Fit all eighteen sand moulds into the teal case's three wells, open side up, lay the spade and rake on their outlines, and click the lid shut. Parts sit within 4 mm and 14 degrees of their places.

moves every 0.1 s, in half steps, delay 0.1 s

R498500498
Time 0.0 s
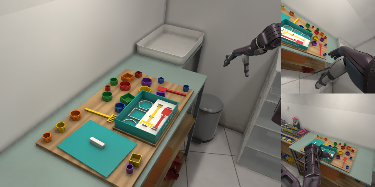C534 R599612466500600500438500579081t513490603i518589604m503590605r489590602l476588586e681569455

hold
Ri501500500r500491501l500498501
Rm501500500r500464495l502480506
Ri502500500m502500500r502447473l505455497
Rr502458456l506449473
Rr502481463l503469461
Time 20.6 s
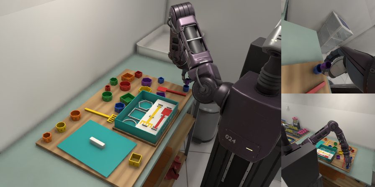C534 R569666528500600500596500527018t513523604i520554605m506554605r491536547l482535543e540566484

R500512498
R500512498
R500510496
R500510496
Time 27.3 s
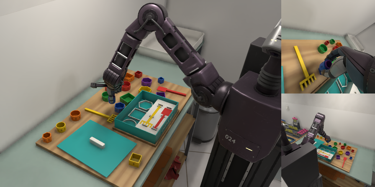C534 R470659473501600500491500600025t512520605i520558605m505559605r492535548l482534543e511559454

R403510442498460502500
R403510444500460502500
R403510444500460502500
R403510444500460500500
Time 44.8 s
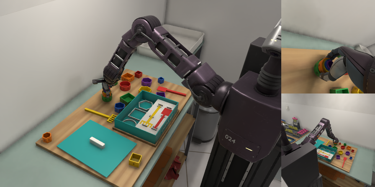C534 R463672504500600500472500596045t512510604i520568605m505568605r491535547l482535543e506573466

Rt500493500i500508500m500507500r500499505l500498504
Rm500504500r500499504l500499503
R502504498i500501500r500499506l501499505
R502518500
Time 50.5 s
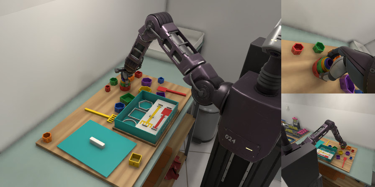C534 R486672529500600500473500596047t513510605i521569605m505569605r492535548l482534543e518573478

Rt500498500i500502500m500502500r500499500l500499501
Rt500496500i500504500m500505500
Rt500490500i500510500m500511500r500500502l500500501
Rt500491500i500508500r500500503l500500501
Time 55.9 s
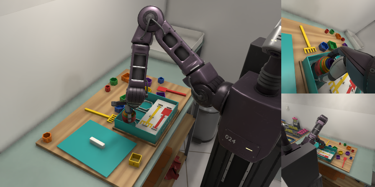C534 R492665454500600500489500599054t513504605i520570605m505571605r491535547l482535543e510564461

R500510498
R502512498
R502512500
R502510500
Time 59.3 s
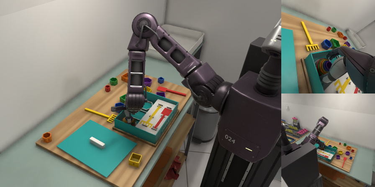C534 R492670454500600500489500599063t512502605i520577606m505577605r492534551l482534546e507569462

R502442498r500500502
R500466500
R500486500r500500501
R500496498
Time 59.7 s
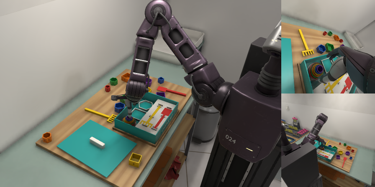C534 R492657454500600500489500599063t512502605i520577606m505578605r492533555l482533549e516558461

hold
Rt500499500
Rm500499500
R509500514500506500500t500510500i500489500m500488500
R518502537500512500500
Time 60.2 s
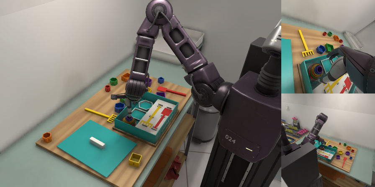C534 R492657454500600500489500599064t512501605i520577606m505577605r492533555l482533550e516558461

R531506567500520500500t500509500i500491500m500495500
R542508588502526500500t500502500m500497500
R549508600502530500500t500502500
R551508604500532500500t500500499i500498500e533490516
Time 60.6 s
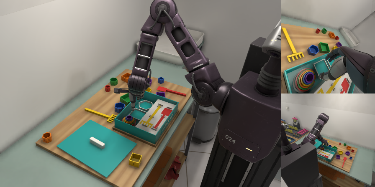C534 R498658467500600500503500600043t512511605i520566606m505568606r492533555l482533550e521556464

R551510604500532500500t501506499i499496499m500496499r500500499l500500499e529494517
R549508604502532500500t500502500i500498500m500498500r500500501l500500501
R549508604502532500500i500501500m501500500l500500501
R549508602502532500500m500502500
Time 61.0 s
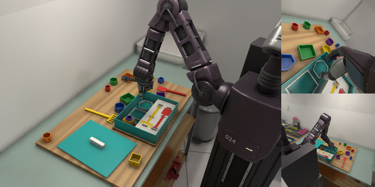C534 R508661489500600499525501597036t513515604i520563605m505564605r492533555l482533549e528555468

R549508602502530498500
R549508604502530498500
R549508602502532500500
R547510602502532500500
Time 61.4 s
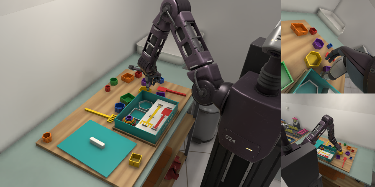C534 R519663511500600499546500589039t512514605i520565605m505565605r492533556l482533550e531558473

R549510604502532500500e520540547
R547508602502530500500e528546551
R544508592500528500500
R538508580500526500500
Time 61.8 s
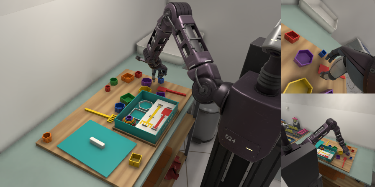C534 R529665532500600500565500576039t512514605i520565605m505566605r492533556l482533550e536565482

R527504559502518500500
R516502533502510498500
R509500516502506498500
hold
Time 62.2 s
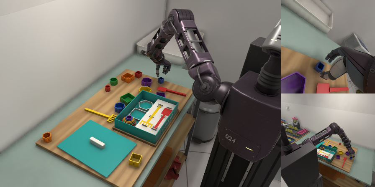C534 R535666546500600499575500566039t512514605i520565605m505566605r492533556l482533550e540572489

R500498500
hold
hold
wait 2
R500522496
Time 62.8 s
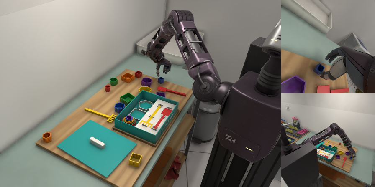C534 R536666547500600500576500565039t512514605i520565605m505566605r492533556l482533550e540573489

R502544498500498502500
R500550498
R500540498
R500522496
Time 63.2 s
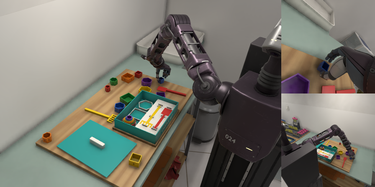C534 R536675547500600500575501566039t512514605i520565605m505566605r492533556l482533550e538578491

hold
hold
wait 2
Rt500506500i500495500m500495500
hold
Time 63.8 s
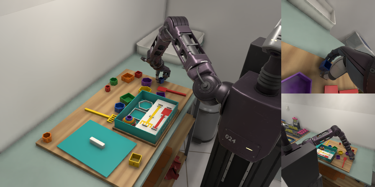C534 R536676547500600500575500566039t512514605i520565605m505565605r492533556l482533550e537580491

Rt500506500i500495500m500495500
Rt500505500i500495500m500495500
Rt500505500i500495500m500495500
Rt500505500i500495500m500495500
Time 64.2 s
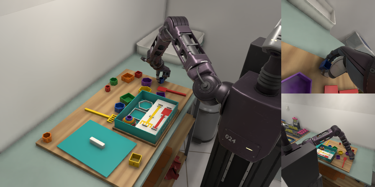C534 R536676547500600500575500566024t512521605i520558605m505558605r492533556l482533550e537580491

Rt500500499i500499500m500495500
Rt501505498i500498499m500499499r500500499l500500499
Rt501510497i499496498m500498498r500500498l500500498
Rt501514497i499494499m500496498r500500497l501500498
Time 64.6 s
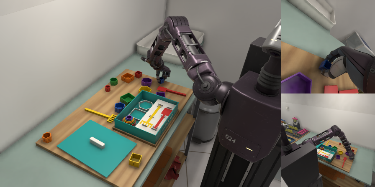C534 R536676547500600500575500566022t513522604i520556605m505556605r492533555l482533550e537580491

R498488498502498500500i499494499l501500498
R494468500r500500498l501500498
R482450505500496498500t501511497i499493498m500494498r500500498l500500498
R467440512500492498500r500500498l500500498
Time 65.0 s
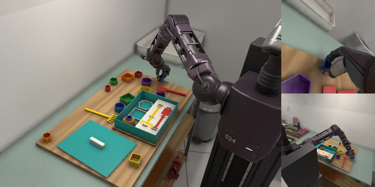C534 R535672547500600500574500567021t513523604i520556606m505557605r492533552l483533547e537578491

R447450521500488500500
R427472529500484500500r500500498l500500498
R415492534500482500500
R410500536500480500500
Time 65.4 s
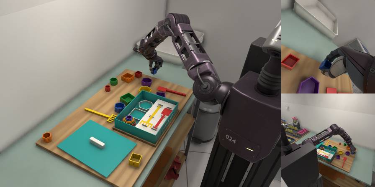C534 R523664553501600500568500574021t513523604i520556605m505556605r492533550l482533545e537577490

R417500532500482502500r500501498l500501499
R429500527502484502500
R451502518502490502500
R470504509502494500500
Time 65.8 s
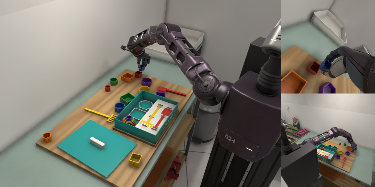C534 R506665560500600500558500581021t513523604i520556605m505556605r492534548l482534544e530588492

R486504503502496500500
R496502500r499501499l500501499
R500500498
hold
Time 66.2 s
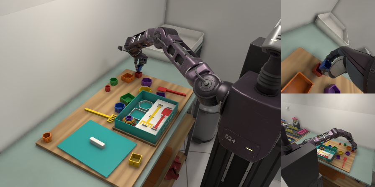C534 R504666562500600500557499582021t513523604i520556605m505556605r492535548l482534543e528592492

hold
Rr500501499
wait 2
R500500496
R500504496500502500500
R502508494
R502510494500502500500
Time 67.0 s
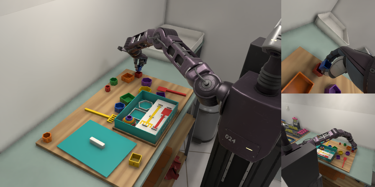C534 R503666562500600501557499582021t513523604i520556605m505556605r491536547l482535543e528593492

R502510494500502500500
R500510494
R502510496
R500510496
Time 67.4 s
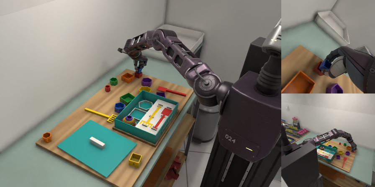C534 R504669561500600500558500581021t513523604i520556605m505556605r491536547l482535543e527594492

R500510496
R500510496
R500508496
hold
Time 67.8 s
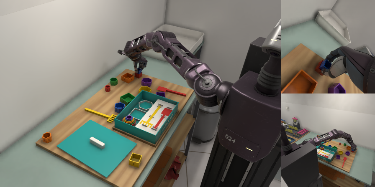C534 R503672561500600500558500581021t513523604i520556605m505556605r491536547l482535543e527596492

hold
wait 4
R504496496
hold
R502498496
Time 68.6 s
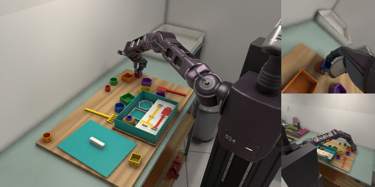C534 R504672561500600500558500581021t513523604i520556605m505556605r491536547l482535543e527597492

hold
hold
Rt500506499i500497499m500497499
Rt500501500i500499500m500499500
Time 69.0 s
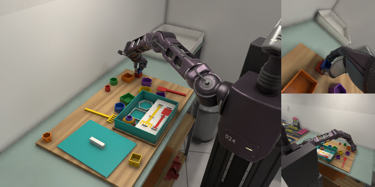C534 R504672561500600500558500581021t513523604i520556605m505556605r491536547l482535543e527597492

Rt500498500i500502500m500502500
Rt500496500i500504500m500504500
Rt500491500i500509500m500509500r500500501l500500501
Rm500507500r500499503l500499503
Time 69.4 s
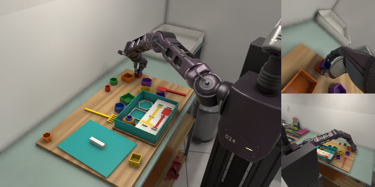C534 R504672561500600500558500581027t512519605i520559605m505560605r491536547l482535543e527597492

Rt500495500r500498506
Rl501499504
Rr500500503l500500503
Rr500501503
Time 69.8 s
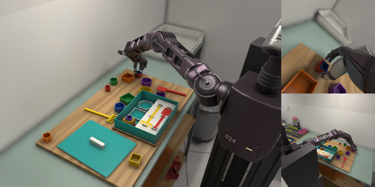C534 R504672561500600500558500581040t512513605i520566606m505565605r491534552l482533547e527597492

R502506496r500500502l500500501
R502522496498500502500l500500501
R500528496r500500501
R500518496r500500501
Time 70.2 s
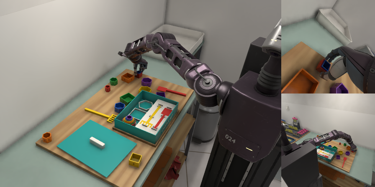C534 R504675561499600499558501581040t512513605i520566606m505565605r491534555l481534549e527598492

Rl501500501
hold
hold
Rt500506500i500495500m500495500l500499501
hold
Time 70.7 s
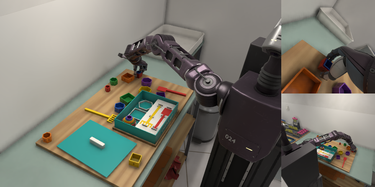C534 R504677561499600499558501581040t512513605i520566606m505565605r491534556l482534550e526600492

Ri500494500m500495500
Rt500505500i500494500m500495500
Rt500500499i500494500m500495500
Rt500503499i500498499m500499499
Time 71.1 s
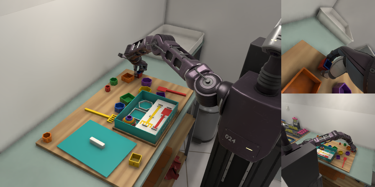C534 R504677561499600499558501581029t512518605i520559606m505560606r492534556l482533550e526600492

Rt501509498i499498499m500498499r500500499l501500499
Rt502515497i499497498m500497498r500500497l501500498
R502486494i499495499m500496499
R502464490502502498500i499493499m499495499l501500498
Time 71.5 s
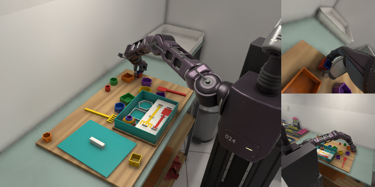C534 R504676561499600499558501581028t513519604i520560605m506560605r492534554l482533549e526600492

R503444478502506498500t501511498r500500498l501500498e508452496
R502438460502510498500m500494498r500500498
R501444438500514500500r500500498l500500498
R498462412500520500500
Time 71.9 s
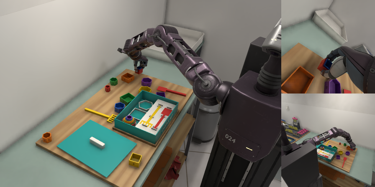C534 R504666556501600501562499578028t513519604i520559606m505559605r492534552l483533547e528590491

R497476392500524500500r500500498l500500498
R499482384498526500500
R501480384498528500500
R501480386498528500500r500501498l500501499
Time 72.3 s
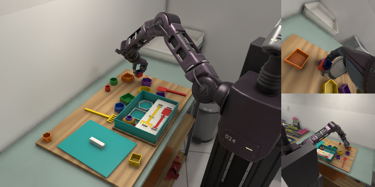C534 R503661534500600501574499567028t513519604i520559606m506559605r492534550l482533545e527575485

R501482384498528500500e499466476
R501486384498528500500e493468470
R501490384498528500500e480470463
R498494382498528500500
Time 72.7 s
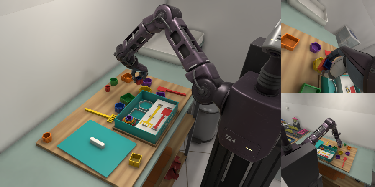C534 R503657511500600501586499551028t513519604i520559606m506559605r492534548l482534544e526566478

R498498382498528500500
R501500384498528500500t500512498r500501499l500501499
R501502384498528500500
R501500384498528500500
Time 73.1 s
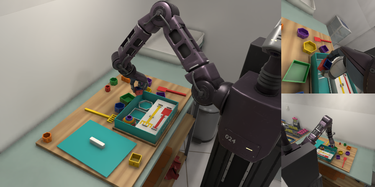C534 R502657487500600501594499534028t512519604i520559606m506559605r492535548l482534543e522562471

R499500384498528500500
R499500384498530500500
R500500382498530500500
R500500382498528500500
